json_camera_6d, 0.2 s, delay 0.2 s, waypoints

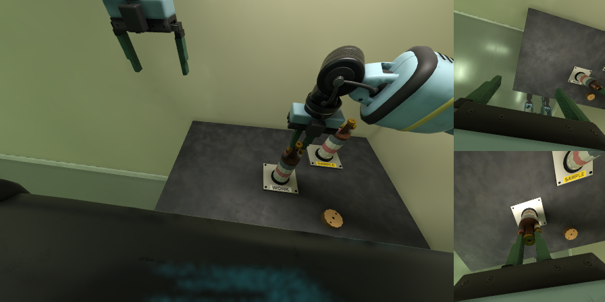R 212 -20 447, 0 62 79, 98 16 -13, 22. L -159 -201 362, 0 62 79, 99 10 -8, 110. Base. Camera 554, 0 -62 -79
{"right": {"position": [0.212, -0.020, 0.447], "rotation": [0.205, -0.770, 0.605, 0.979, 0.161, -0.126], "gripper": 0.022}, "left": {"position": [-0.159, -0.201, 0.362], "rotation": [0.130, -0.779, 0.614, 0.992, 0.102, -0.081], "gripper": 0.110}, "base": [0.000, 0.000, 0.000]}

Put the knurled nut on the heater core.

{"right": {"position": [0.211, -0.020, 0.447], "rotation": [0.855, -0.407, 0.320, 0.518, 0.673, -0.528], "gripper": 0.000}, "left": {"position": [-0.159, -0.201, 0.362], "rotation": [0.130, -0.779, 0.614, 0.992, 0.102, -0.081], "gripper": 0.110}, "base": [0.000, 0.000, 0.001]}
